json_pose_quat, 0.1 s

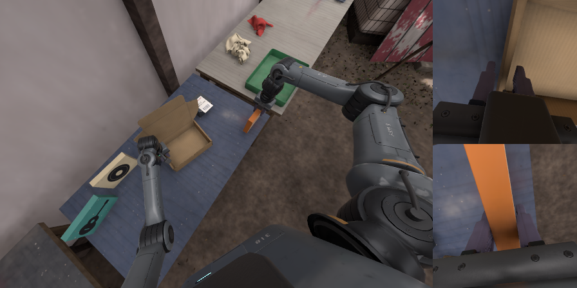R 499 -455 165, 4 0 -100, -91 -42 -4, 34. L 539 132 72, 0 0 -100, 19 -98 0, 30. Base. Camera 208 -26 871, 30 -16 -94, -47 -88 0
{"right": {"position": [0.499, -0.455, 0.165], "rotation": [0.011, -0.841, 0.541, -0.019], "gripper": 0.034}, "left": {"position": [0.539, 0.132, 0.072], "rotation": [0.002, 0.996, 0.093, -0.001], "gripper": 0.030}, "base": [0.000, 0.000, 0.000]}

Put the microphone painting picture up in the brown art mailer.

{"right": {"position": [0.500, -0.433, 0.214], "rotation": [0.048, -0.880, 0.467, -0.076], "gripper": 0.000}, "left": {"position": [0.537, 0.131, 0.094], "rotation": [0.001, 0.995, 0.097, 0.000], "gripper": 0.035}}
